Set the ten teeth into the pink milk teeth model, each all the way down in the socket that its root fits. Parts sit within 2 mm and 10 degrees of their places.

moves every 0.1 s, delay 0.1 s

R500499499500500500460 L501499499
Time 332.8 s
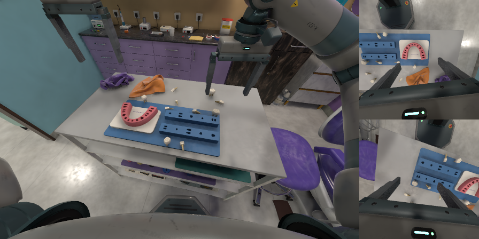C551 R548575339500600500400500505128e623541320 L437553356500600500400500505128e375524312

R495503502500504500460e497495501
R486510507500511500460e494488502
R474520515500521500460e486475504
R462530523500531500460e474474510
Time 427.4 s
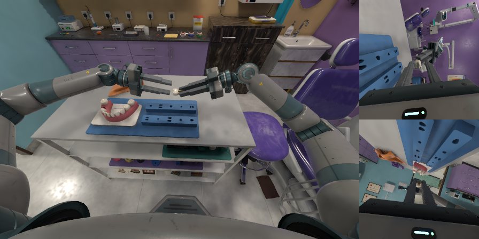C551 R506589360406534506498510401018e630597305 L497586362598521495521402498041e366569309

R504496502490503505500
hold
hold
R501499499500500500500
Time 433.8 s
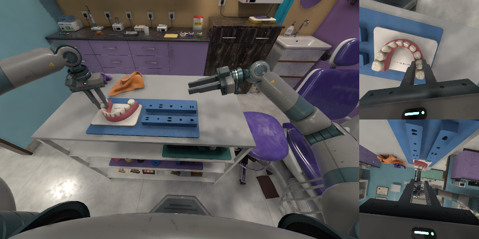C551 R515585361405531505495501400034e635596301 L405617364500600503405501469025e354554294

hold
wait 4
L500499499500500500515
L500499499500500500509
hold
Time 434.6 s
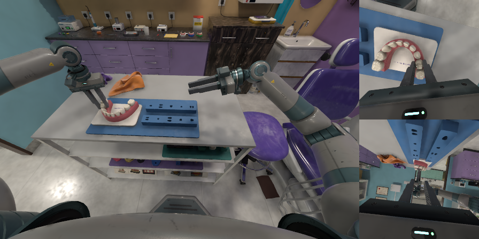C551 R515585361405531505495501400034e635596301 L405617364500600502405501469040e354555294

hold
L501498499
L501491499500500502500
L500482498
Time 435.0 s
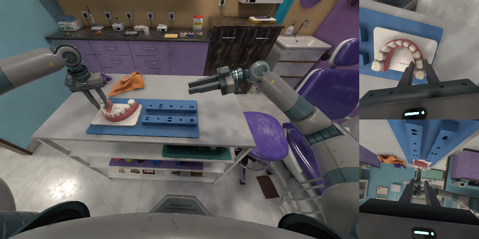C551 R515585361405531505495501400034e635596301 L405617364500600502405501469034e354554294

L500470498
L500460499499499501500
L501454499
L501454499
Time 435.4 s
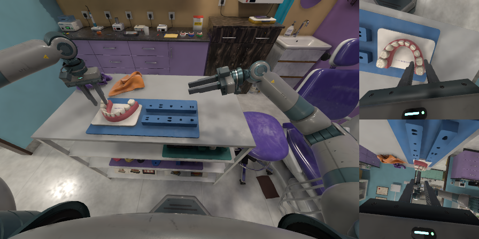C551 R515585361405531505495501400034e635596301 L405606364498600502405499469034e355550296

L501461499500500500500
L501471499
L501483499
L500492499
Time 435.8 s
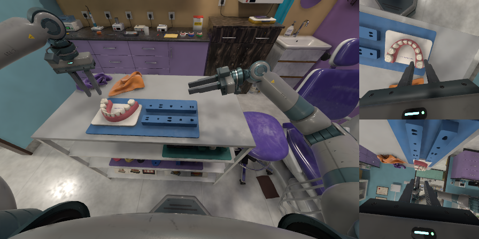C551 R515585361405531505495501400034e635596301 L405594364498600502405499468034e356547297

hold
hold
hold
hold
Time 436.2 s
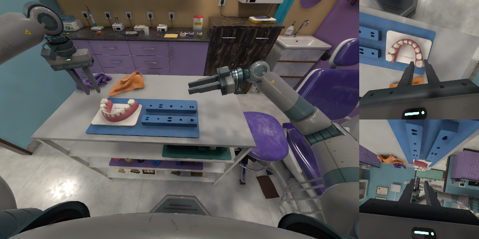C551 R515585361405531505495501400034e635596301 L405593364498600502405499468034e356546297

hold
hold
hold
hold
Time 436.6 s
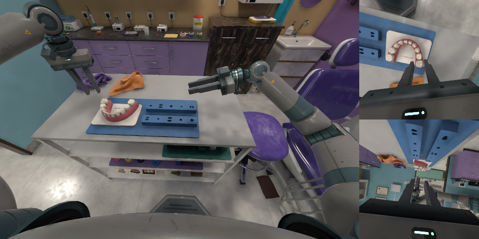C551 R515585361405531505495501400034e635596301 L405593364498600502405499468034e356546297

hold
hold
hold
hold
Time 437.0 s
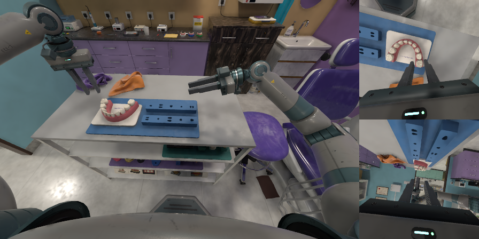C551 R515585361405531505495501400034e635596301 L405593364498600502405499468034e356546297

done
